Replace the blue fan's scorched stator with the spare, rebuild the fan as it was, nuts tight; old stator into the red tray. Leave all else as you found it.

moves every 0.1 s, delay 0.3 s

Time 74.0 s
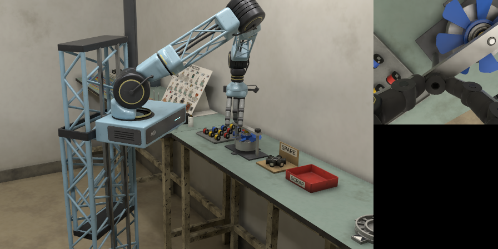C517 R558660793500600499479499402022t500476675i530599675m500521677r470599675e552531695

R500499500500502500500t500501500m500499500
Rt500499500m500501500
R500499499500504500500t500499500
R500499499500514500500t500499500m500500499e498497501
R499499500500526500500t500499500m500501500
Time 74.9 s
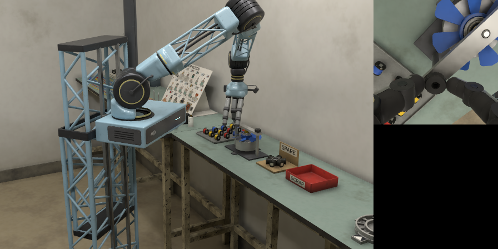C517 R558660793500600499459499409026t500474676i530599675m500524677r470599675e551529696

R499500500500547500500i500515491m500501500r500519488
R500500500500547501500i500514491r500518487
R500499500500547501500i500511491r500512491
R500499499500548500500r500508493
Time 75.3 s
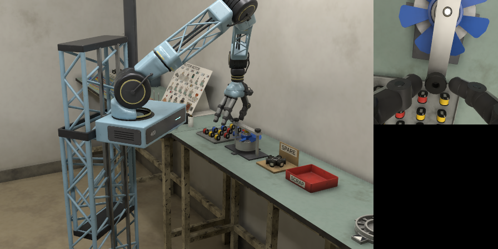C517 R558660793500600500411500454033t500471676i530602673m500527678r470602673e545522701

R499500499500548500500t500499500i500505496r500506495
R499500500500548500500
R500499500500549500500
R500499500500550500500i500505496
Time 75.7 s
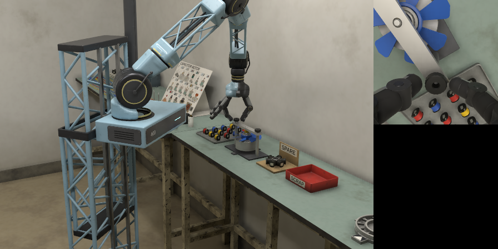C517 R558660793499600500403499522034t500470676i530616665m500528678r470621660e538515708

R500499500500550500500i500505495
R500500500500550500500i500504496
R500500500500550500500i500504496
R499499500500550500500
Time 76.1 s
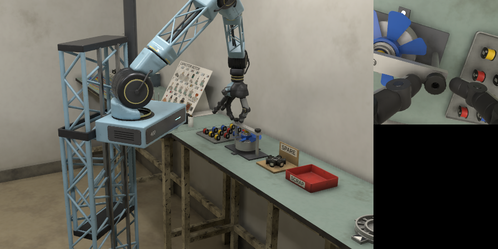C517 R558660793500600500443500582035t500470676i530621661m500528678r470625657e530510715

R500499500501551500500
R500499500501552500500
R499500499500552500500
R499500500500552500500
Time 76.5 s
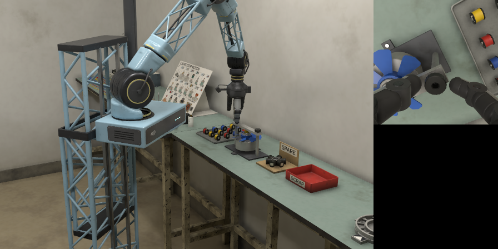C517 R558660793500600500513500599035t500470676i530621661m500528678r470625657e522507722

R500500500500552500500
R500499499500552500500
R500500500500553500500
R500500500500553500500
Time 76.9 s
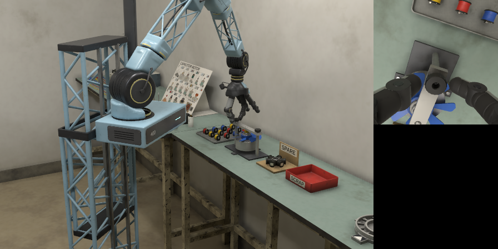C517 R558660794500600500579500561035t500469676i530621660m500528678r470625657e514504730

R500500500500552500500
R500500499500552500500
R499500499500552500500
R499500500500552500500
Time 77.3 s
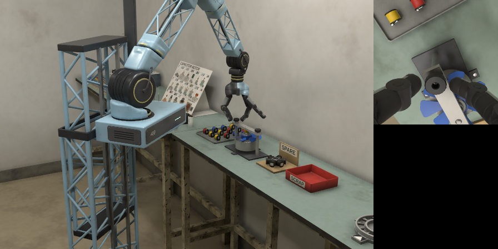C517 R558660794500600500599500487035t500469676i530621660m500528678r470625657e506504737

R500500500500553500500
R500500500500551500500
R500499500500542499500
R500499500500531499500
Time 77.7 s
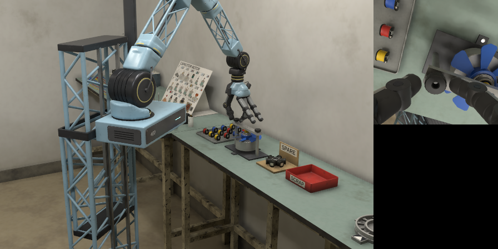C517 R558660793500600500562500421035t500469676i530621660m500528678r470625657e498504745

R500500499500517500500
hold
hold
hold
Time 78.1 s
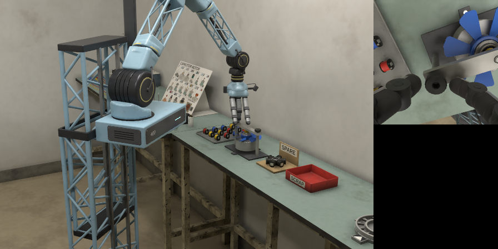C517 R558660794500600500503500400035t500469676i530621660m500528678r470625657e492505751

hold
Ri500504497
R499500500500499500500t500504500m500497500
R499500500500498500500t500505500m500496500
R500499500500497500500
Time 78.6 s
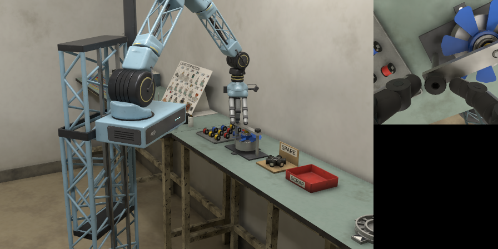C517 R558660793500600500498500400035t500469676i530621660m500528678r470625657e492506751

Rt500505500m500496500
R500500499500498500500t500505500m500496500
R500500499500497500500t500502500m500500501
Rt500503498i500498501m500495498r500499501
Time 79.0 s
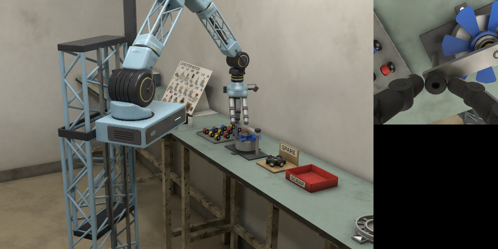C517 R558660794500600500501500400028t500473676i530624657m500524678r470625657e492506751

R500500499500496500500t500508497i500494505m500488496r500495504
R500500499500486500500t500511496i500493506m500482493r500492507
R500499500500474500500i500492506m500484494r500492506
R500499500500462500500t500512496i500492506m500484494r500492506
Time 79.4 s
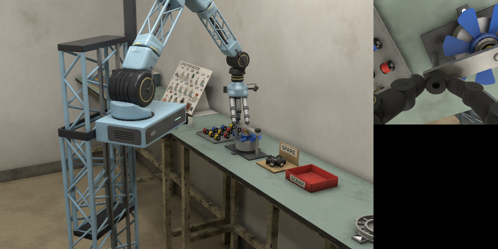C517 R558660794500600500504500400025t500475676i530624658m500524678r470625657e492505751

R500499500500452500500i500492506r500492506
R500499500500448500500i500492505r500492505
R500499500500448500500i500492505r500492505
R500499500500448500500i500492505r500492505
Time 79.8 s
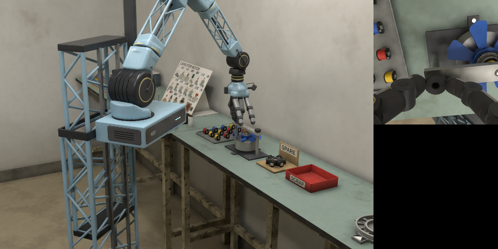C517 R558660793500600500539500408023t500476675i530615665m500522677r470615665e496505747

R500499500500447500500i500492505r500492505
R499499500500447500500i500492505r500492504
R500499500500448500500
R500499500500448500500
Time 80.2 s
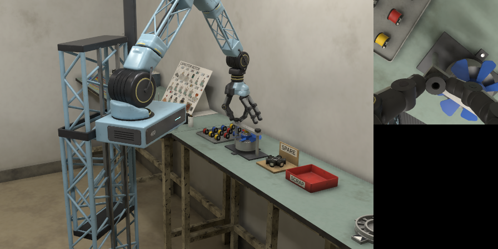C517 R558660794500600499592500461022t500476675i530606671m500522677r470606671e503504740

R500499500500448500500i500499500r500496501
R500499500500447500500
R500499500500447500500
R500499500500448500500i500498501r500499501
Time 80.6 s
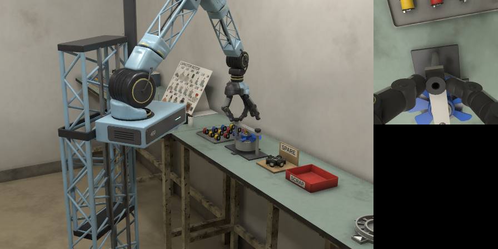C517 R558660794501600500593500537022t500476675i530598675m500522677r470598675e511504733

R499499500500449501500
R499499500500449500500
R500499500500450500500
R499499500500450500500
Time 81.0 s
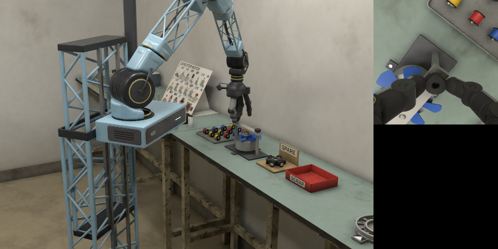C517 R558660793501600500540500592022t500476675i530598675m500522677r470595676e519505725

R499500500500450500500
R499499500500450500500
R499499500500450500500
R499500500500450500500
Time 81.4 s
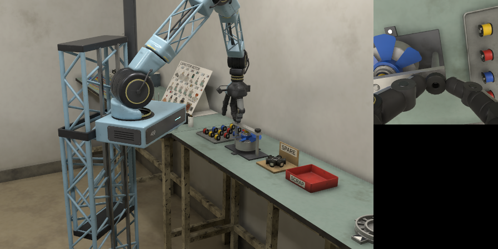C517 R558660793500600500466500594022t500476675i530596676m500522677r470594677e527509717

R499499500500451500500
R499499500499452500500
R499499499499452500500
R499499499500452500500
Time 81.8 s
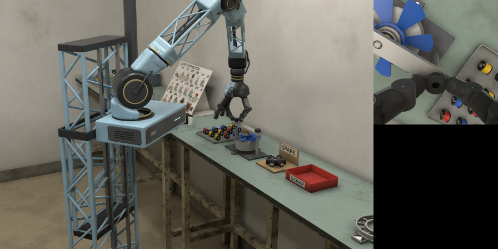C517 R558660793500600500411500546023t500476675i530596676m500522677r470594677e535513710

R499499499500453500500
R499499499500454500500
R499499500500454500500
R499498499500454500500e516517485
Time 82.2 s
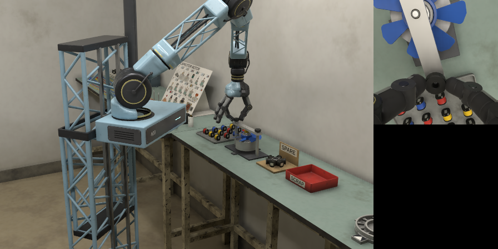C517 R558660793500600500403500477023t500476675i530596676m500522677r470594677e542519703

R499499499500455500500
R500499500500461500500
R499499500500470500500
R500499499500484500500
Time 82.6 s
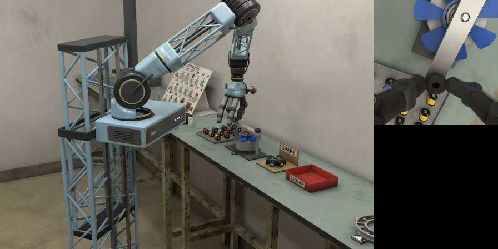C517 R557659793500600500440499420022t500476675i530596676m500522677r470594677e549526697

R500500499500495500500
R500500500
hold
R500497500
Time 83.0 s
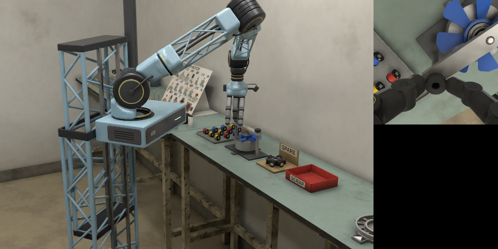C517 R557659793500600500480499402022t500476675i530596676m500522677r470594677e553531694

R499488500
R498479500500503500500
R494478499500510500500
R489484499500518500500
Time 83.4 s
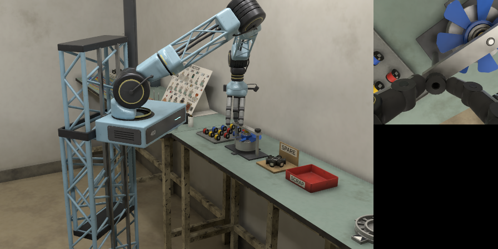C517 R558659793500600499480499402022t500476675i530596676m500522677r470594677e552531694

R483492499500529500500
R478498499500537500500e482479510
R475500499500541500500
R476500498500542501500
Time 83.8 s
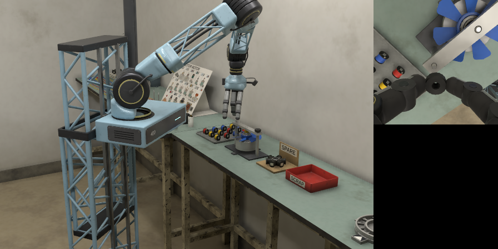C517 R555651793500600500466500406022t500476675i530596676m500522677r470594677e548524693

R476500498500542501500
R475501498500541500500
R475501499500541500500
R475500499500542501500
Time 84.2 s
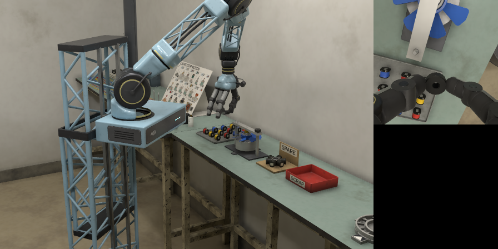C517 R545651793500600500420500440022t500476675i530596676m500522677r470594677e539515698

R476500498500543501500
R476502498500541500500
R478505499500536500500
R483514499500528501500
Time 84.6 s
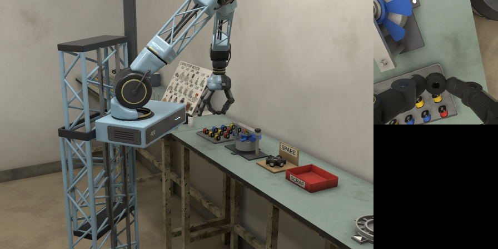C517 R535651793500600500400500497022t500476675i530596676m500522677r470594677e528505705

R490528499500517501500
R495542499500508500500
R498553500500503500500
R500557500
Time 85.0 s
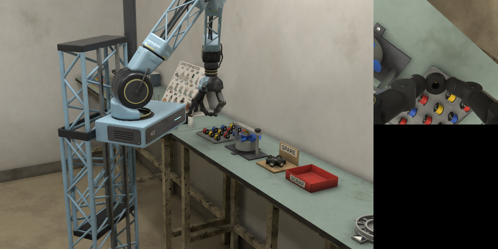C517 R526654792500600500413500549022t500476675i530596676m500522677r470594677e519500713

R500552500
R500541500
R499528500
R500519499
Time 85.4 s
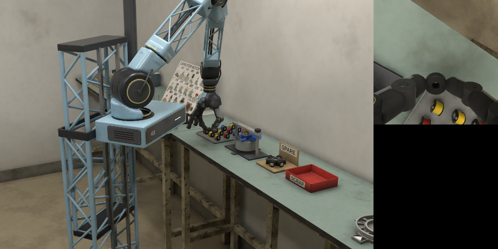C517 R525675792499600499417500556022t500476675i530596676m500522677r470594677e524511726

R500514499
R500510499
R499505500
hold
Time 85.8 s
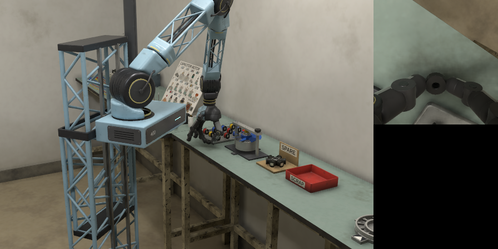C517 R525689792499600500417500555022t500476675i530596676m500522677r470594677e527519734

hold
hold
Rt500507498m500490497
Rt500501500m500498500
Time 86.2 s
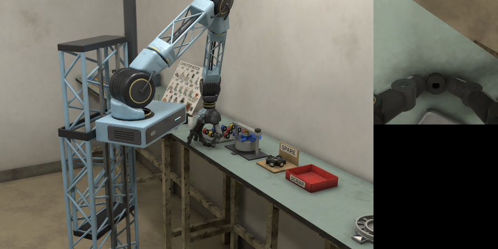C517 R525691792500600500417500555022t500476675i530596676m500522677r470594677e527520737

Rt500499500m500501500
hold
Rt500499500m500500499
Rt500499500m500500499
Rt500495500m500503500
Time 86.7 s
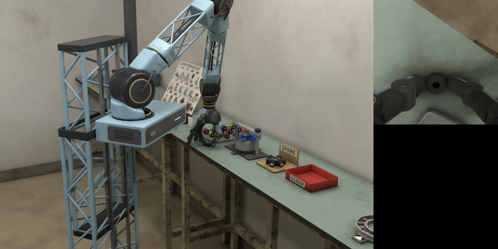C517 R525691792500600500417500555025t500475676i530596676m500524678r470594677e527520737

Rt500492500i500513493m500507500r500514493
Rt500491500i500517490r500519489
Rt500495500i500517490m500504500r500523486
Rt500498500i500515489r500516489
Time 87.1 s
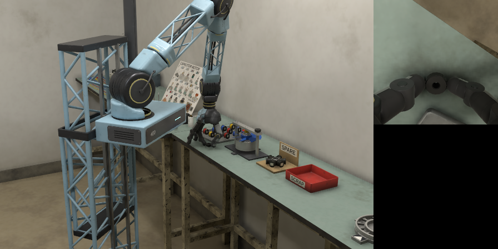C517 R525691792500600500417500555028t500474676i530596676m500525677r470594677e527520736

Ri500513490r500512491
R500496500t500501500i500510492r500506495
R500486500i500506495r500504496
R500472500
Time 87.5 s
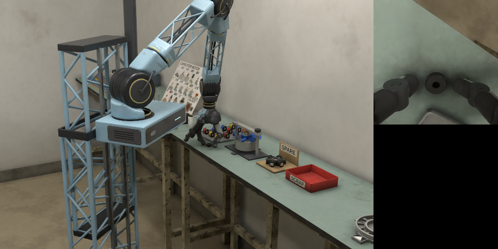C517 R525691792500600500417500555041t500467676i530614666m500531678r470618663e527520736

R500457500r500502498
R500446499i500503497r500504496
R500440500r500503497
R501440499500502500500i500504496r500504496
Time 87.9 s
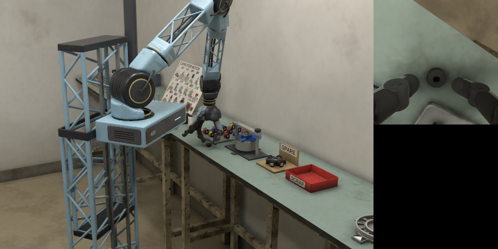C517 R525686792500600500417500555040t500467676i530623659m500531678r470622660e526517733

R502447498500506500500r500503497
R504458497500513501500
R508473495500523501500i500504496
R513486492499534501500r500503497
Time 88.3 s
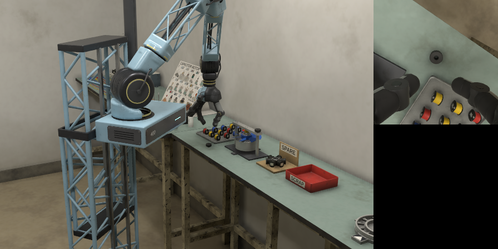C517 R525662792500600500417500556040t500467676i530622659m500531678r470621660e520503718

R516495489499543501500
R518498487500550500500
R519499486500553500500r500503497
R519498486500554500500
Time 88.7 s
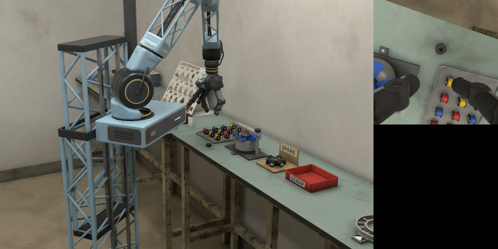C517 R528649789500600500439500579040t500467676i530622660m500531678r470620661e512495711

R520499486500554500500r500503497
R520499486500554500500r500503497
R519499486500554500500r500503497
R519499486500554500500r500503497
